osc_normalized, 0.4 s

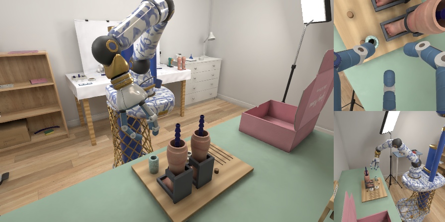R 521 -217 195, 33 27 -91, 67 -74 2, 45, tips 0 -30 146, 26 15 147, -26 15 147. Base. Camera 930 -438 468, -74 53 -41, 58 82 0

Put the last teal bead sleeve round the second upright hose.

[-0.041, 0.066, -0.279, -0.273, 0.334, 0.027, 0.37, 0.000, 0.000, 0.000, 0.000, 0.000, 0.000, 0.000, 0.000, 0.000, 0.000, 0.000, 0.000]
